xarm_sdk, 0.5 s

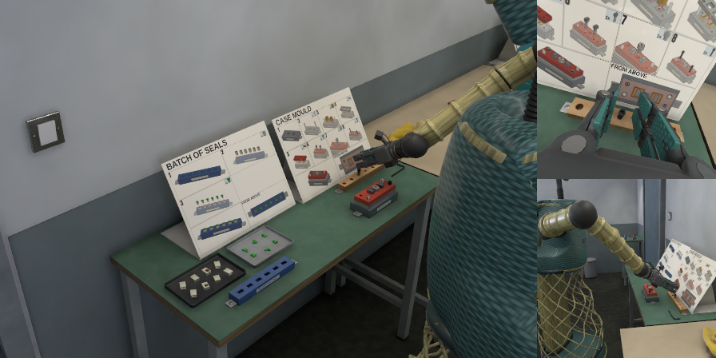R 829 -168 93, 79 29 -55, 35 -94 1, 32. Base. Camera -655 904 1058, 78 -37 -50, -43 -90 0
arm.set_servo_cartesian([828.6, -168.3, 92.7, 179.4, -56.9, 21.0])
arm.set_gripper_position(241)
base.move(0.0, 0.0, 0.0)

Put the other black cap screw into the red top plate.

arm.set_servo_cartesian([838.5, -165.1, 75.4, 179.5, -56.9, 20.9])
arm.set_gripper_position(210)
